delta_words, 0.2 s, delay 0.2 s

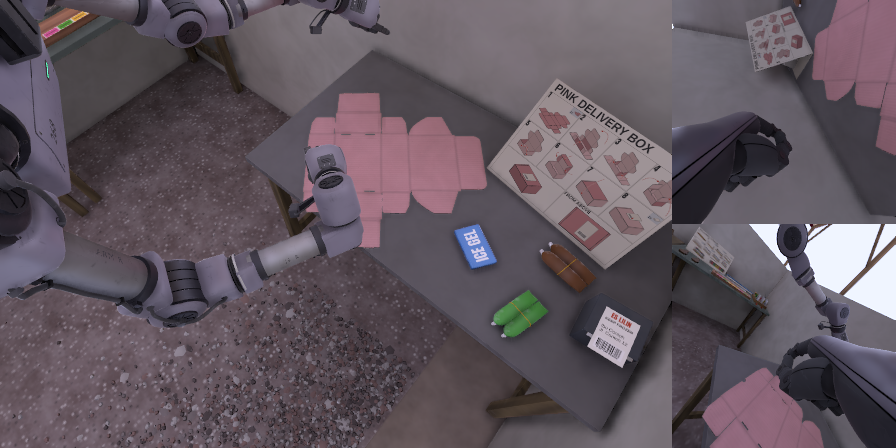R -81 726 510, -2 94 33, -26 -33 91, 0, tips 33 78 94, 26 110 122, 5 40 64, -11 37 59, -27 36 54. L 44 692 993, 19 68 71, -93 -10 35, 0, tips 33 -78 94, 26 -106 124, 5 -40 64, -11 -37 59, -27 -36 54. Base. Camera 1810, -6 88 47, 100 6 0

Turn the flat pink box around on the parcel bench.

R down 45t500500500i500500500m500501500r500500500l500500500 L down 45t500500500i500496497m500500500r500500500l500500500 B500500500
